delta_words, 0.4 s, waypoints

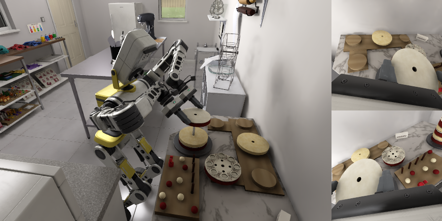R 99 484 675, 69 58 -44, -53 -1 -85, 0. L 180 484 805, 70 58 -42, -52 1 -86, 0. Base. Camera 676, 0 53 85, 100 0 0

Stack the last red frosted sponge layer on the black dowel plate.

R down 28 away 1 tipaway 0 open 1 L left 1 down 28 away 1 tipaway 0 open 1 B500500500
